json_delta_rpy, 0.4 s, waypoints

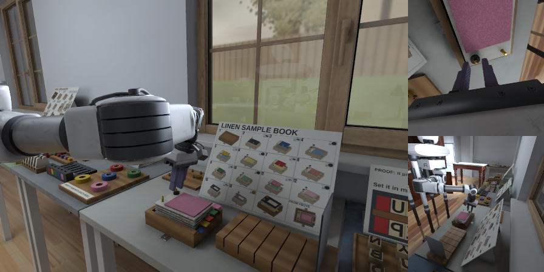R 655 -104 92, -18 14 -97, -98 -10 17, 25. Base. Camera 222 -593 392, 74 64 -21, 65 -76 -1

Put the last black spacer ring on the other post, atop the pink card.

{"arm": {"position": {"x": 58.0, "y": 50.9, "z": 21.5}, "rotation": {"roll": -1.5, "pitch": -5.1, "yaw": 13.3}}, "base": {"forward": -0.1, "left": 0.0, "turn_left": 0.0}}
